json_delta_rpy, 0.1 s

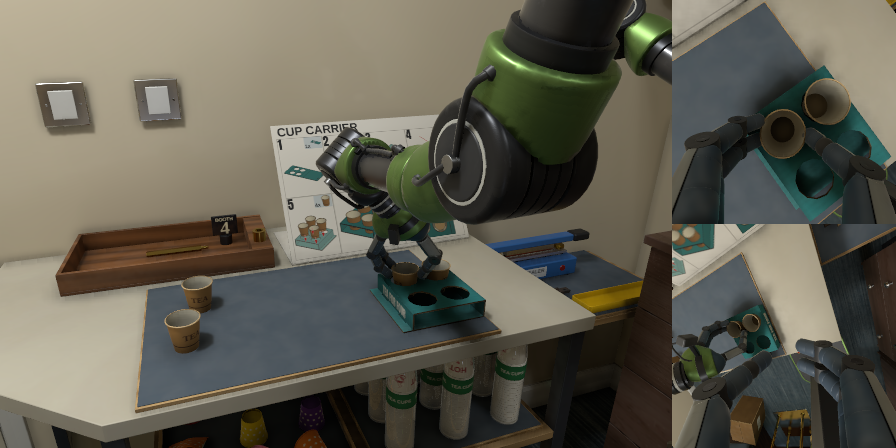R 498 -93 1065, 9 18 -98, -39 -90 -20, 26, tips 0 -22 146, 12 21 146, -12 21 146. L 556 88 883, 26 -29 -92, -73 -68 0, 41, tips 0 29 145, 12 -29 147, -12 -29 147. Base. Camera -83 502 1257, 85 -38 -36, -41 -91 -2

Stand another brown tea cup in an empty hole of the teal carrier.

{"left": {"position": {"x": 0.1, "y": -0.4, "z": 0.8}, "grip": 0.33, "thumb": {"thumb_x": 0.0, "thumb_y": 1.2, "thumb_z": -0.5}, "index": {"index_x": 0.0, "index_y": -2.0, "index_z": 0.0}, "middle": {"middle_x": 0.0, "middle_y": -1.3, "middle_z": 0.3}}}
